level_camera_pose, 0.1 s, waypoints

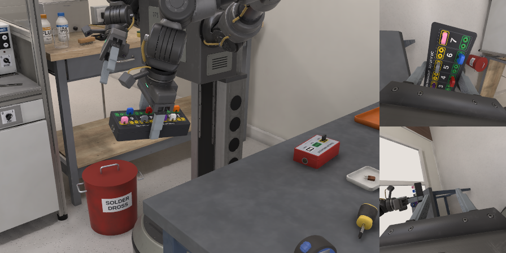R -233 324 1145, -8 63 -77, -44 67 59, 62. L -98 381 911, -24 95 19, -41 -28 87, 70. Camera 505, 0 39 92, 100 0 0
R442581536492563423456567559062 L476595478476595519459472587070

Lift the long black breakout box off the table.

R442584530488546412459579547062 L455593490473593523460467585060
